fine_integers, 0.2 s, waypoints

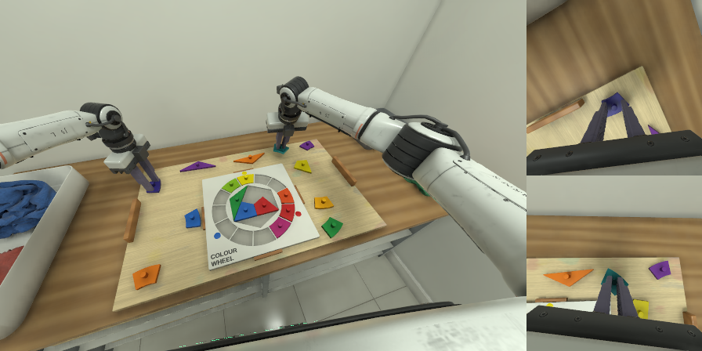R 692 -159 82, 35 0 -94, -1 -100 0, 12. L 597 326 39, 0 0 -100, 98 -18 0, 32. Base. Camera 148 -11 522, 66 -9 -74, -14 -99 0
69190,-15854,8198,30899,-218,5537,1215,59697,32588,3898,24107,20113,20,3218,0,0,0

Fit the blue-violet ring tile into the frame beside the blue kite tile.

65921,-12619,8937,31129,4423,5446,0,59692,32589,3941,24109,20116,27,3218,0,-1,10
